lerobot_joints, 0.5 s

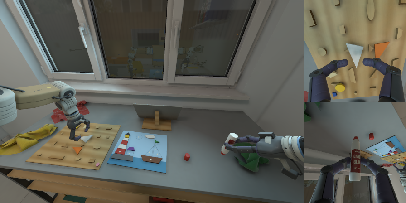R joints 110 65 -99 128 -49 -7 21, 443 -217 192, 51 48 -71, -68 73 0, 19, tips 0 -18 146, 0 18 146. L joints 106 54 -123 62 -73 17 101, 423 535 43, 0 0 -100, -100 -5 0, 33, tips 0 25 129, 0 -24 130. Torso joints 413. Base. Head 14 31. Camera 117 23 544, 83 21 -52, 25 -97 0
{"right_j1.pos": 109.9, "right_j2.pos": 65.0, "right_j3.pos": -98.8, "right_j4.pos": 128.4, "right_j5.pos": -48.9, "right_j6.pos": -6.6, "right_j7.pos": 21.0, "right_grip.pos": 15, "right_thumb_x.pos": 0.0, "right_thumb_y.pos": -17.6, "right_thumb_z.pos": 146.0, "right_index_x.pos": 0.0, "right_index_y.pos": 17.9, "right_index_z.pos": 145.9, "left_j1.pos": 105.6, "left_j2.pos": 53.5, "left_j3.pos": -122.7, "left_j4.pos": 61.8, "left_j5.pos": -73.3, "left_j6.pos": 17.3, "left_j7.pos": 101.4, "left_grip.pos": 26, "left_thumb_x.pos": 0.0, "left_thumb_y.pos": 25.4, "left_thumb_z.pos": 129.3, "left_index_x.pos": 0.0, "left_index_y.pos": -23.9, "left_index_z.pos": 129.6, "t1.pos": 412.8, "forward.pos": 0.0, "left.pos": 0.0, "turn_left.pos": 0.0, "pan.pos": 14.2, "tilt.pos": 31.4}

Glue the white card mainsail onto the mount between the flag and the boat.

{"right_j1.pos": 109.9, "right_j2.pos": 65.0, "right_j3.pos": -98.8, "right_j4.pos": 128.4, "right_j5.pos": -48.9, "right_j6.pos": -6.6, "right_j7.pos": 21.0, "right_grip.pos": 3, "right_thumb_x.pos": 0.0, "right_thumb_y.pos": 3.7, "right_thumb_z.pos": 136.8, "right_index_x.pos": 0.0, "right_index_y.pos": -13.9, "right_index_z.pos": 129.1, "left_j1.pos": 105.3, "left_j2.pos": 53.1, "left_j3.pos": -123.3, "left_j4.pos": 59.9, "left_j5.pos": -73.1, "left_j6.pos": 18.1, "left_j7.pos": 99.8, "left_grip.pos": 26, "left_thumb_x.pos": 0.0, "left_thumb_y.pos": 25.1, "left_thumb_z.pos": 129.4, "left_index_x.pos": 0.0, "left_index_y.pos": -24.8, "left_index_z.pos": 130.9, "t1.pos": 412.8, "forward.pos": 0.0, "left.pos": -0.2, "turn_left.pos": 0.0, "pan.pos": 14.2, "tilt.pos": 31.4}
